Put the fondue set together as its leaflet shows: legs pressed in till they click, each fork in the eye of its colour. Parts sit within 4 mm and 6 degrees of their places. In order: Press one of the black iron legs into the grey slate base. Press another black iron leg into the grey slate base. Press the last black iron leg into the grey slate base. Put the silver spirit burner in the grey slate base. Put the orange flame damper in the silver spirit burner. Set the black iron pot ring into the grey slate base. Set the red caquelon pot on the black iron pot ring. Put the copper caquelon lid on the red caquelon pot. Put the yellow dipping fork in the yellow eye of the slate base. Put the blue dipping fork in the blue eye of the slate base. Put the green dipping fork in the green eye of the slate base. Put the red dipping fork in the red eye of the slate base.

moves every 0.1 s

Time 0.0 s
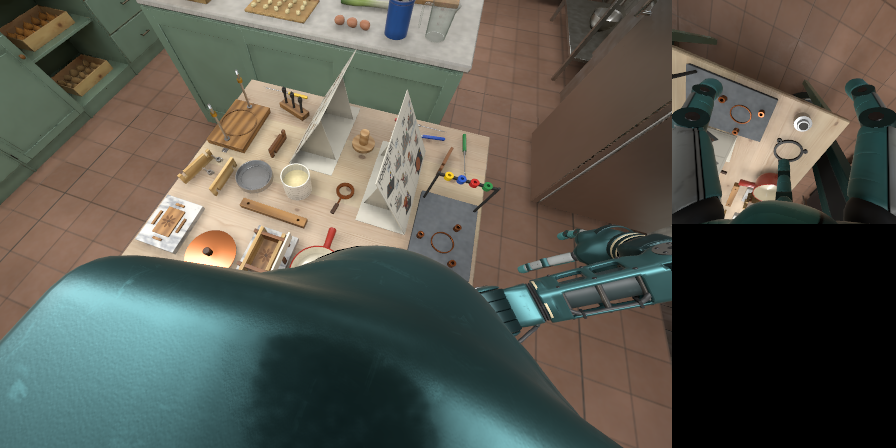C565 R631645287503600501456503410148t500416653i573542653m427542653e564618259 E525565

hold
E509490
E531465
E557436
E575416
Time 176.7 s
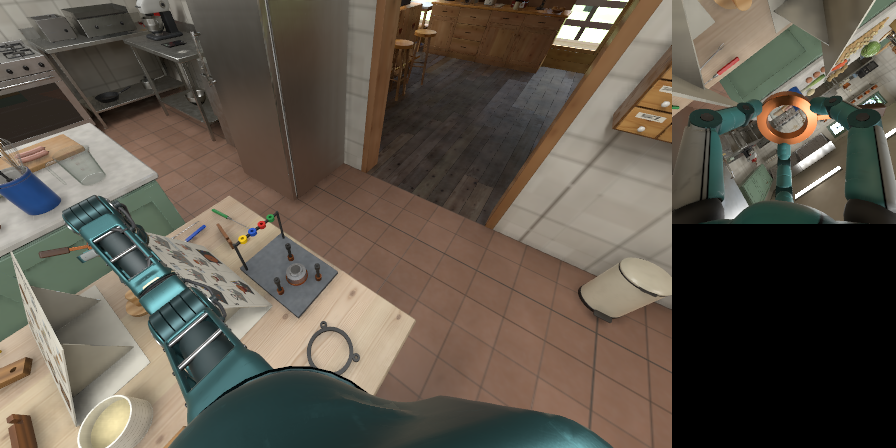C549 R352630347421553530442419491064t500463652i537521652m464521652e435608289 E474549

R511499521492513509500i486490496m514494497
R512499522492513509500i486490496m514494497
R513500521492513509500i486490496m514494497
R514500521492513509500i486490496m514495497
R515500521492513509500i486490496m514495497
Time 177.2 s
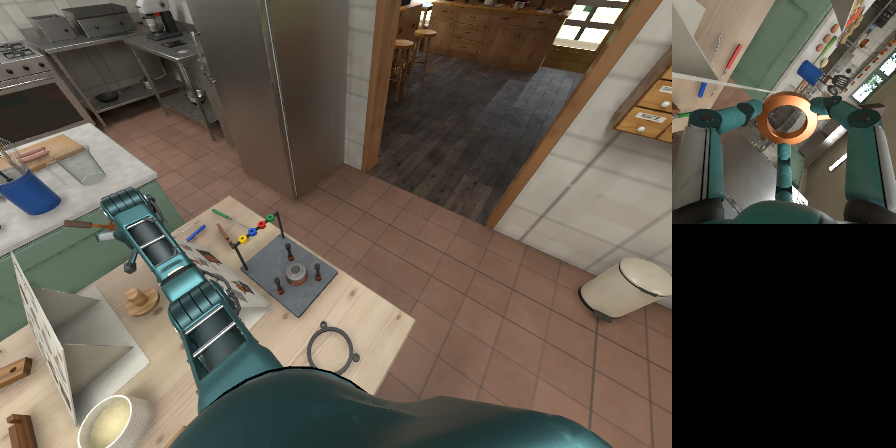C549 R359629360422545543459411518064t500463652i537521652m464521652e441609294 E474549

R515499520492513509500i486490496m514495497
R516500520492513509500i486490496m514495497
R516500519491513509500i486490496m514495497
R517501519491513508500i486490496m514495497
R518501518491513508500i486490496m514495497
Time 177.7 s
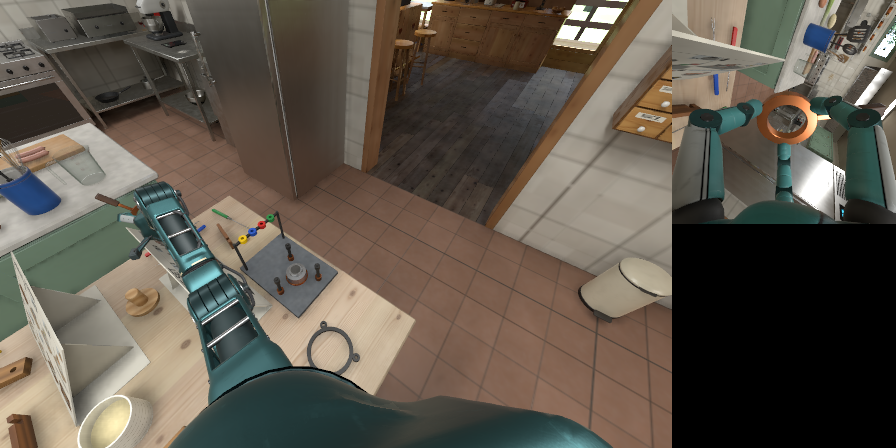C549 R367629371427541555480410540064t500463652i537521652m464521652e446610297 E474549

R519502518491513508500i486490496m514495497
R519502518491513508500i486490496m514495497
R520504516490513508500i486490496m514495497
R522506515490513507500i486490496m514495497
R524508513489513505500i486490496m514495497
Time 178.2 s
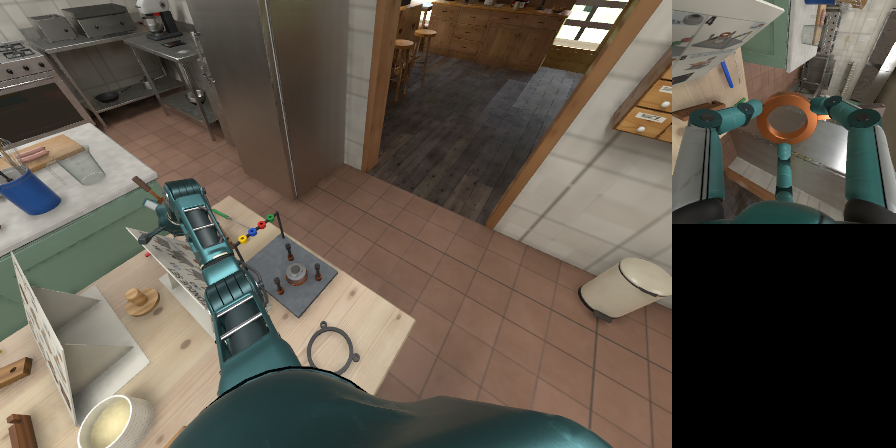C549 R378631380436541565504418557064t500463652i537521652m464521652e452612300 E474549

R526509512489513504500i485490496m514495497
R527512510488513503500i485490496m514495497
R528514509488513502500i485489496m514495497
R528514507488513501500i485489496m514495497
R528514506488513501500i486490496m514495497
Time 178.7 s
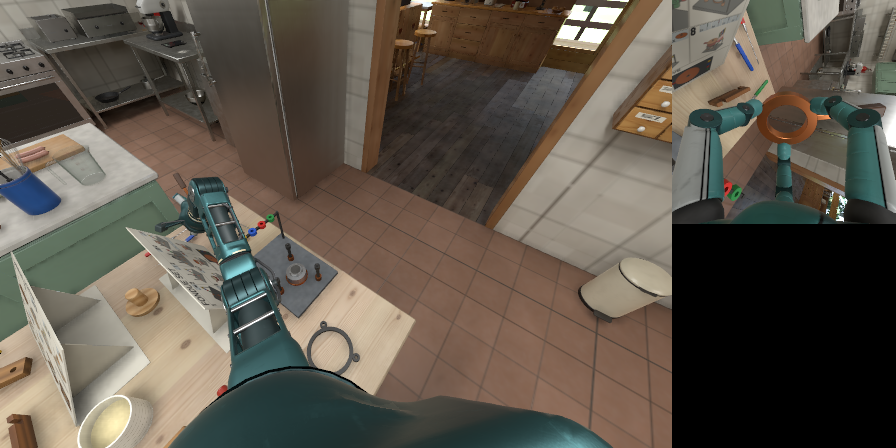C549 R393638385450553568524432570064t500463652i537521652m464521652e457613303 E474549

R528514505488513501500i486490496m514495497
R527514503489513501500i486490496m514495497
R517508501493508501500i486489496m514495497
Ri486489496m514495497
R500500500i486489496m514495497
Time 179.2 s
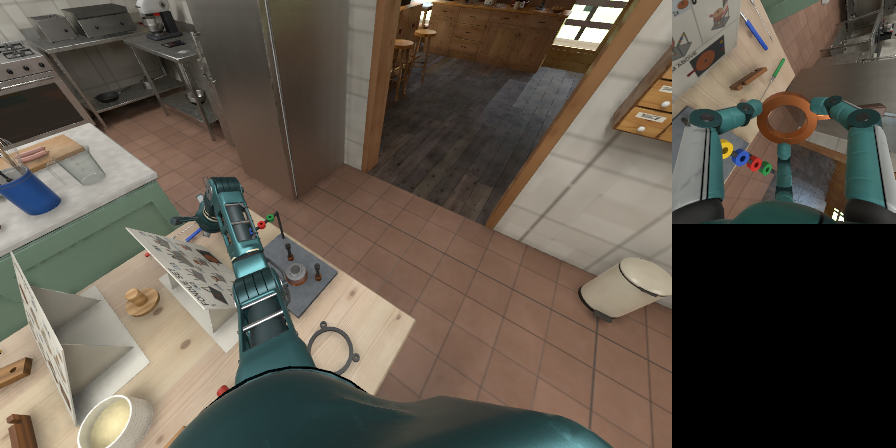C549 R403644386460563567537444574064t500463652i537521652m464521652e461615304 E474549

Ri486489496m514495497
R502501500500501500500i486489496m514495497
R512505501495506500500i486489496m514495497
R523511501490510501500i486489496m514495497
R528513500488513501500i486489496m513495497
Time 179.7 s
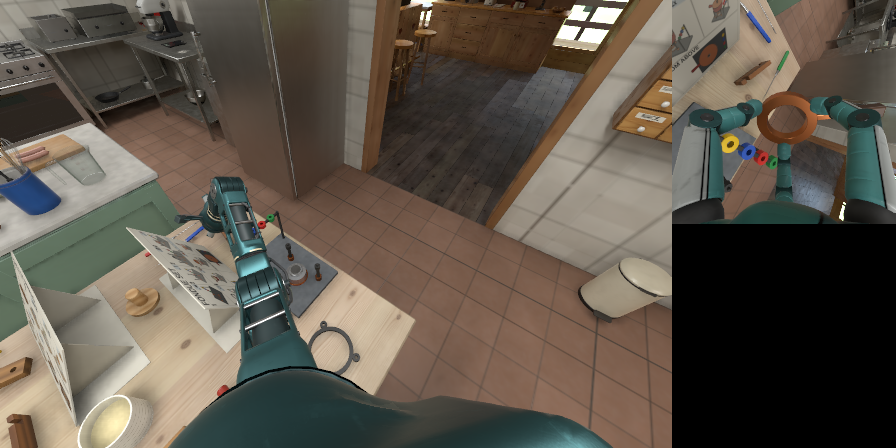C549 R408646387465567565543449575064t500463652i537521652m464521652e463615304 E474549

R529515498488513501500i486489496m513495497
R528513497488513501500i486489496m513495497
R528513496488513501500i486489496m513495497
R528512495488513500500i486489496m513495497
R527513494488513500500i486489496m513495497
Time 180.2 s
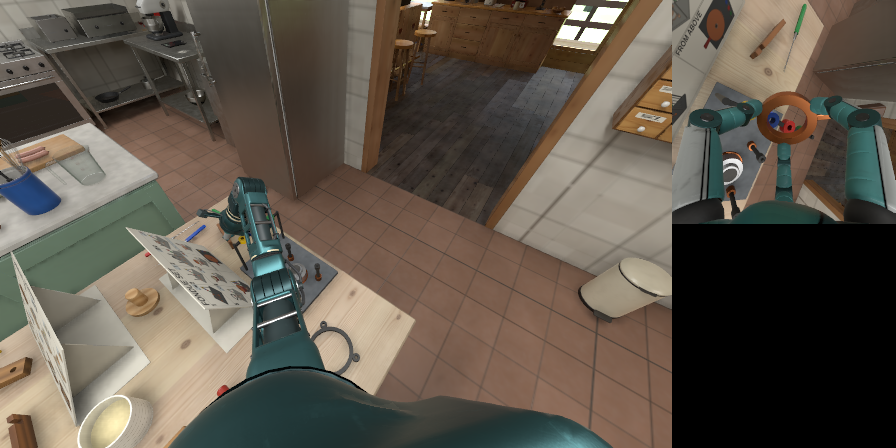C549 R424654385479580556561467572064t500463652i537521652m464521652e469617305 E474549

R527512493488513500500i486489496m513495497
R527512493488514500500i486489496m513495497
R527511492488514500500i486489496m513496497
R526511491487513500500i486489496m513496497
R526510490488513500500i486489496m513496497
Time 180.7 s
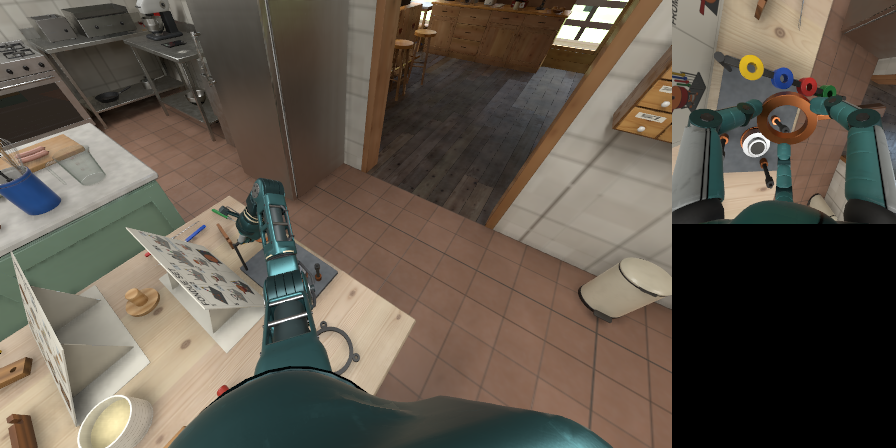C549 R437660380489590542576481561064t500463652i537521652m464521652e475619305 E474549

R526509489488513500500i486489496m513496497
R525509488488513500500i486489496m513496497
R524509488487513500500i486489496m513496497
R523508487487513499500i486489496m513496497
R523507486488514499500i486489496m513496497
